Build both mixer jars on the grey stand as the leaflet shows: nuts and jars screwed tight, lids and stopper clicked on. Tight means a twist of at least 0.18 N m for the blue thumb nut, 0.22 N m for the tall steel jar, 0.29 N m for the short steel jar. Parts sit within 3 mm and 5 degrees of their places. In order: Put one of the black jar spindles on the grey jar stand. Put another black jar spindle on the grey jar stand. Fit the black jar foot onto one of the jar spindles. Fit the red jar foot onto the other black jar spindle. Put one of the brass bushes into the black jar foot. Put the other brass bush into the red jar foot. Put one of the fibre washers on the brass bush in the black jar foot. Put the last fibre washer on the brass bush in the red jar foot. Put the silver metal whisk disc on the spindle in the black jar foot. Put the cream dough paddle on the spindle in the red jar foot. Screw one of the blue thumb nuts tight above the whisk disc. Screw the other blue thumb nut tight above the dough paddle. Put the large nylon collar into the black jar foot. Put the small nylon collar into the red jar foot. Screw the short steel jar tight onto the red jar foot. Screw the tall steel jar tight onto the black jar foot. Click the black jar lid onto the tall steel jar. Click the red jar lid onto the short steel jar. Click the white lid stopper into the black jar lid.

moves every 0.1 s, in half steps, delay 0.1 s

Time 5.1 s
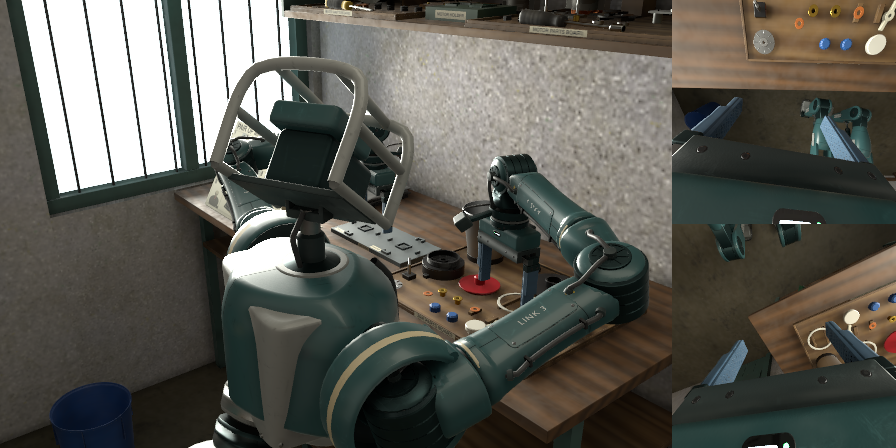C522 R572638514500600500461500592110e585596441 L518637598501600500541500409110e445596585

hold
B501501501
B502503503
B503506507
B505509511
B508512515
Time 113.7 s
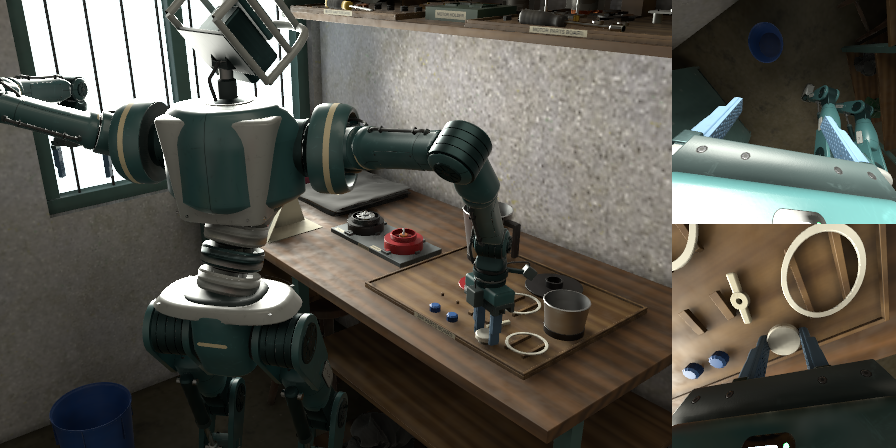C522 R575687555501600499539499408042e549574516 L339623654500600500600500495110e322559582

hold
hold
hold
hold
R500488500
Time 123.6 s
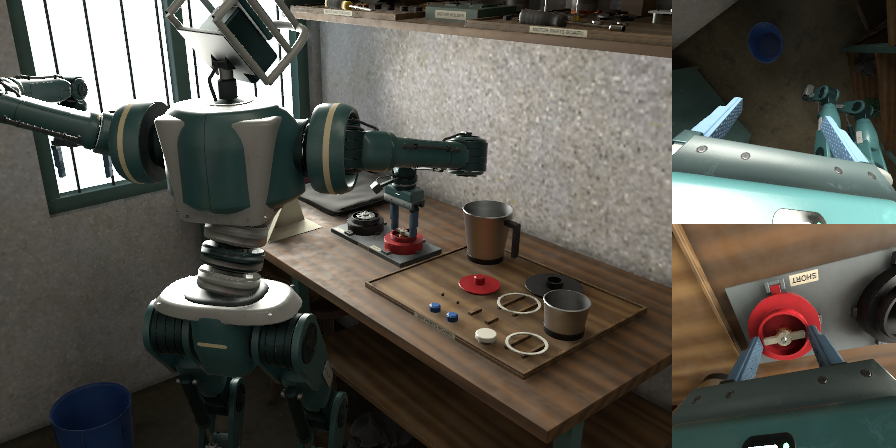C522 R543677677500600499441501581064e570603610 L339623654500600500600500495110e322559582

R503480466500508500500
R508494434500514500500
R512502411500518500500
R513504401500520500500
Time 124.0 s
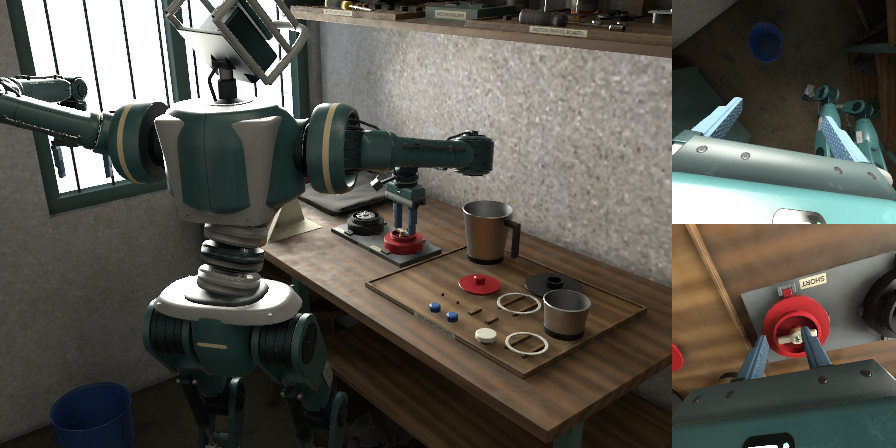C522 R544674667500600500447501585040e575601599 L339623654500600500600500495110e322559582

R512504398500520500500
R511504400499520502500
R511506400497520500500
R511506400498520499500
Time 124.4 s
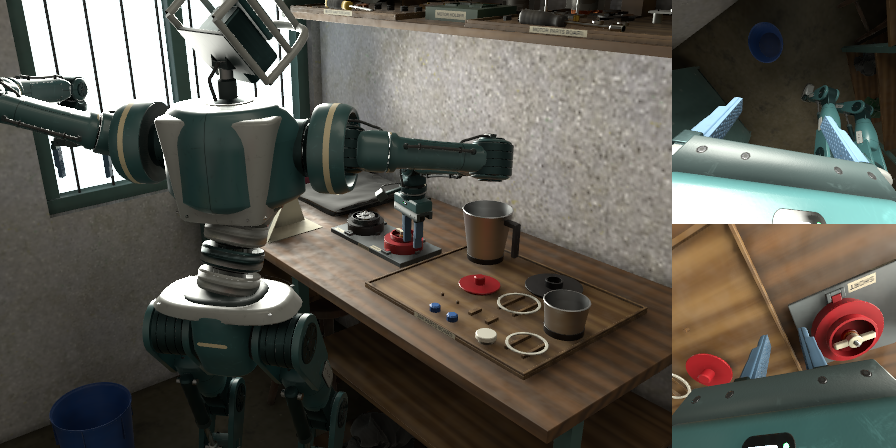C522 R547675645500600500460500592040e579597579 L339623654500600500600500495110e322559582

R511504400500520500500
R511504400499520502500
R511504400499520502500
R511504400500520500500
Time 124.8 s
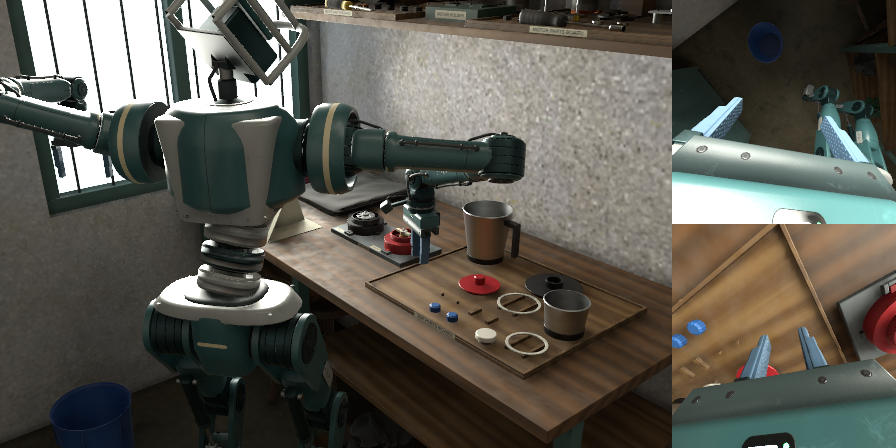C522 R549675623500600500474500597040e578589559 L339623654500600500600500495110e322559582

R511504400500520500500e471456413
R511506402500520500500e464460415
R512508405500518500500
R511514412500518500500
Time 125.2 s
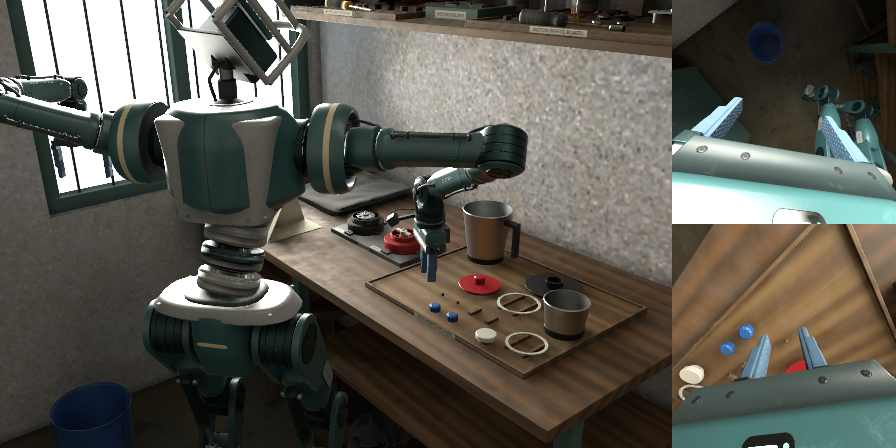C522 R552677602501600500489500599040e570579540 L339623654500600500600500495110e322559582

R507524438498514499500
R504530464498510499500
R503522484499506502500
hold
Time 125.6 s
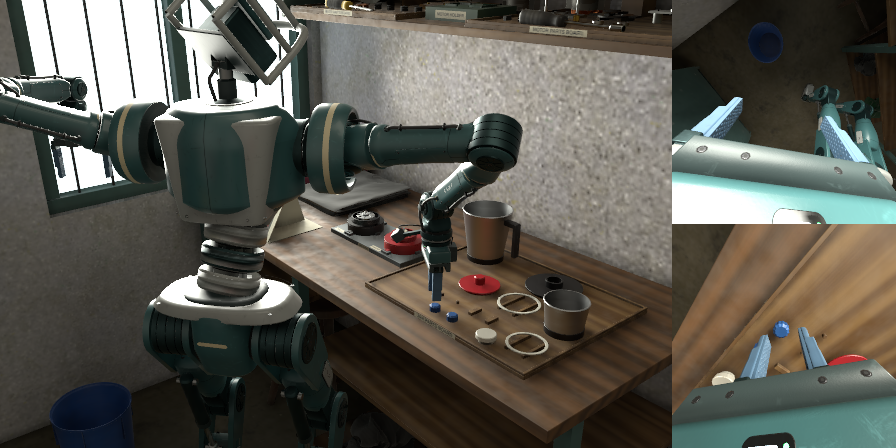C522 R553682590501600500499500600040e568576537 L339623654500600500600500495110e322559582

hold
hold
R500512500
R500526500
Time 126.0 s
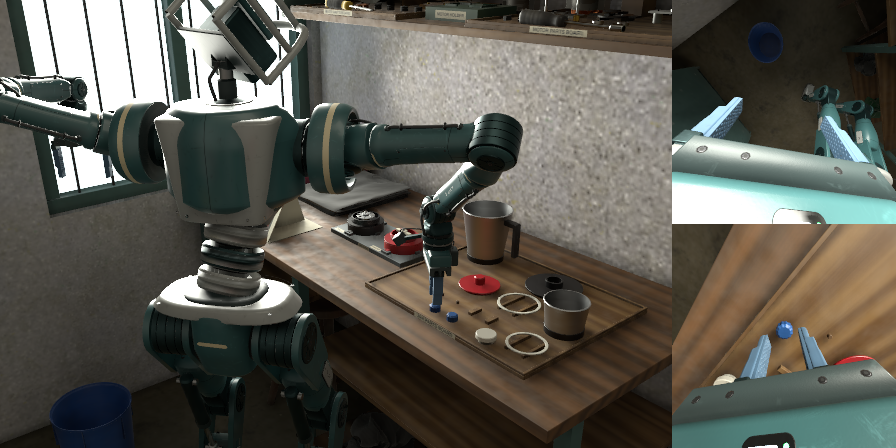C522 R553682590500600500499501600040e568577538 L339623654500600500600500495110e322559582

R500528500
R500524500
R499514502
R500506500
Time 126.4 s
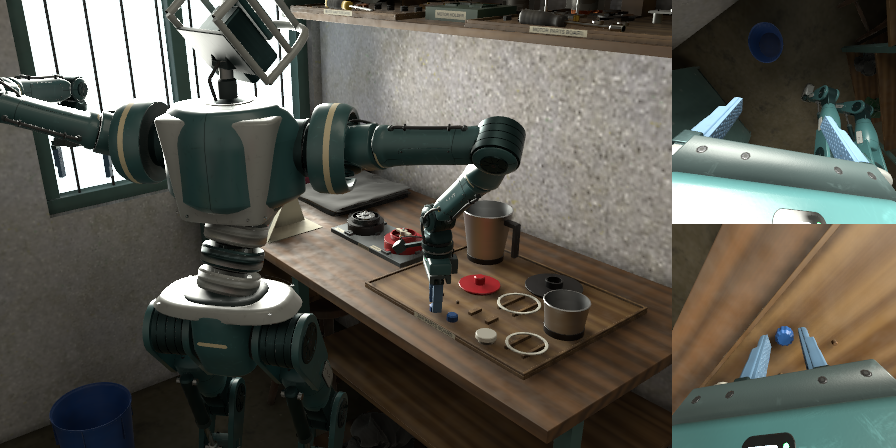C522 R553688590500600499499501600040e571579541 L339623654500600500600500495110e322559582

hold
hold
R500500500501500498460
hold
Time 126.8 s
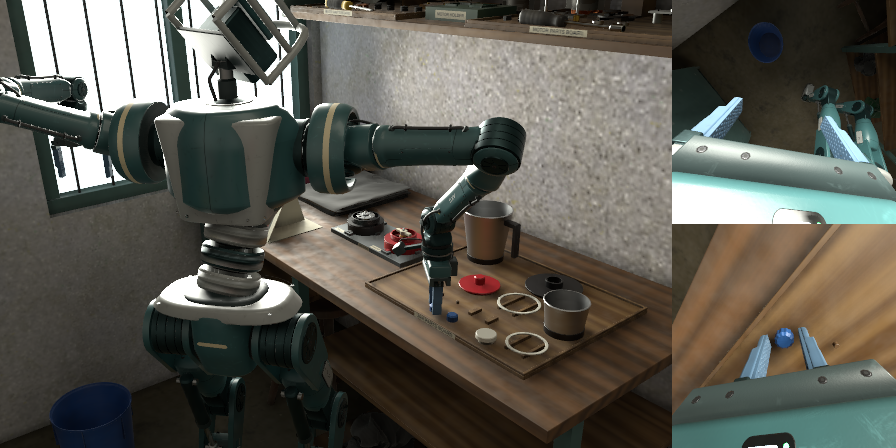C522 R553688590501600500499500600036e571579541 L339623654500600500600500495110e322559582

R500500500500500500500
hold
R502500501
hold
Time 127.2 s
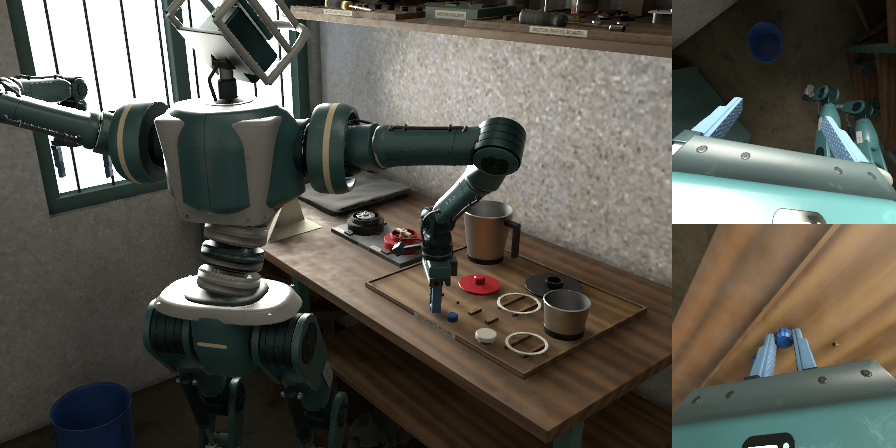C522 R553688590501600500499500600024e571579541 L339623654500600500600500495110e322559582

hold
hold
R500488500
R497472503500498500500
R492458522500488500500
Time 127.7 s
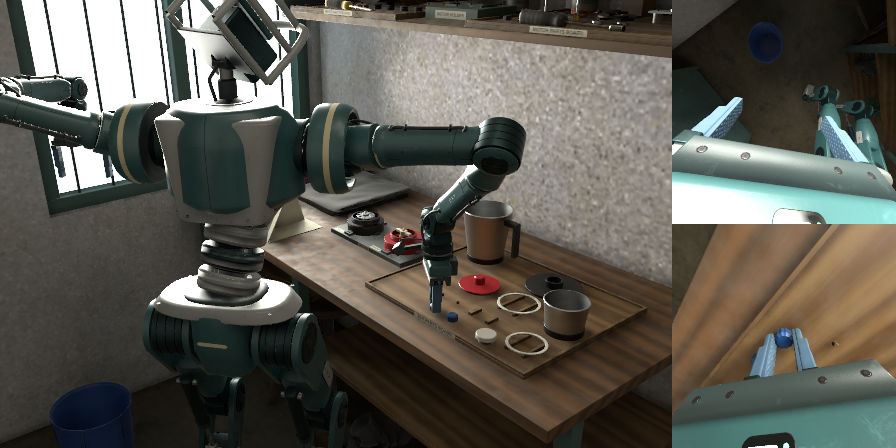C522 R553686590501600500499500600024e570578540 L339623654500600500600500495110e322559582

R487452547500474500500
R480464574500466500500
R473480592500464500500
R472486599500464500500
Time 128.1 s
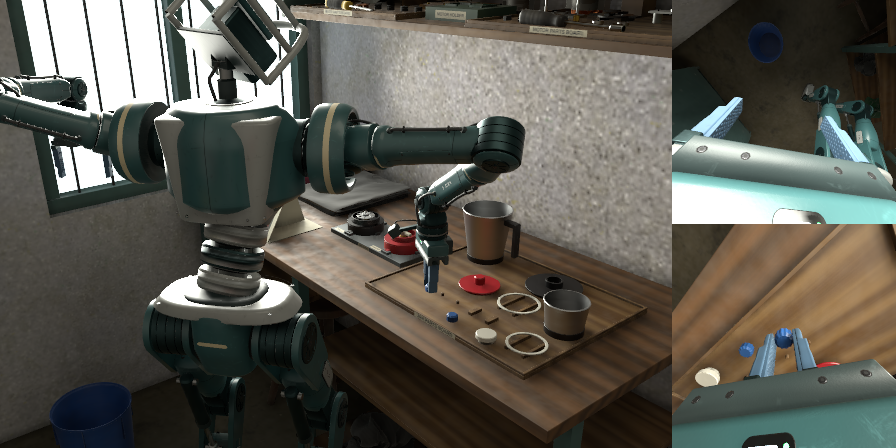C522 R549678602501600500479500598024e574582547 L339623654500600500600500495110e322559582

R472486602500464500500
R472486602500464500500
R472488602500462500500
R472488602500462500500e509536601
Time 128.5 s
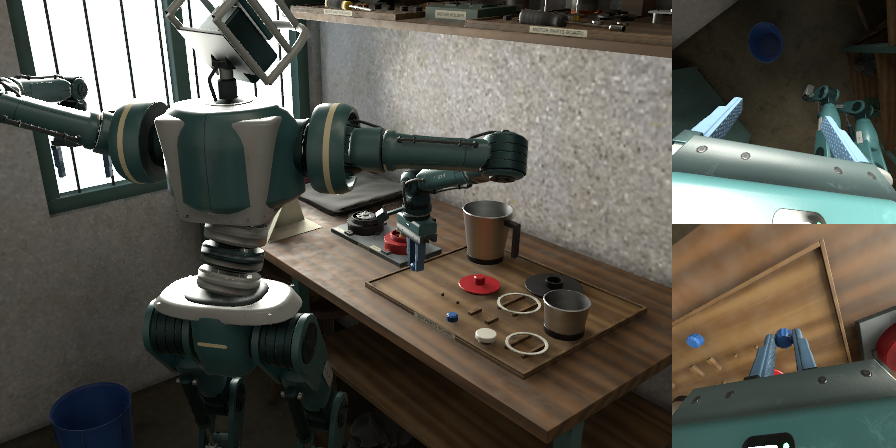C522 R543675624501600499454501589024e579593567 L339623654500600500600500495110e322559582

R471488603500464500500e500528609
R472490602501464498500
R471494601502464501500
R471494603502464501500
